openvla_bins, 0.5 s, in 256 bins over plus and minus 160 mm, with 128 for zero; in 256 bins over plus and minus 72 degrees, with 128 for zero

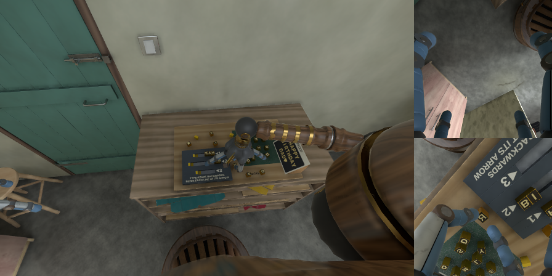R 143 123 867, 0 57 82, -12 -82 56, 28, tips 0 -24 179, 145 0 158, 0 24 179, -145 0 158. L -625 236 500, 0 57 82, 96 -23 16, 195, tips 0 110 179, 110 0 179, 0 -110 179, -110 0 179. Base. Head -16 55. Camera 846, 0 -57 -82

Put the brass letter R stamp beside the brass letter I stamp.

129 132 133 128 128 128 36 128 128 128 128 128 128 128 128 128 128 128 128 128 128 128 128 128 128 255 128 128 128 128 128 128 128 128 128 128 128 128 128 128 128 128 128
